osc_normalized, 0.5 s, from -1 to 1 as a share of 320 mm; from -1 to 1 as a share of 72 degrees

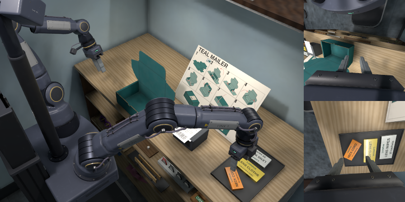R 489 -558 113, -3 -10 -99, 100 2 -3, 70. L 339 197 184, 11 -40 -91, -2 91 -41, 34. Base. Camera -145 -810 1043, 44 55 -71, 78 -63 -1

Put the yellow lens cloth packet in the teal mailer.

[0.000, 0.000, 0.000, 0.000, 0.000, 0.000, -0.26, 0.001, -0.001, 0.000, 0.000, 0.000, 0.000, 0.38, 0.066, -0.013, 0.000]
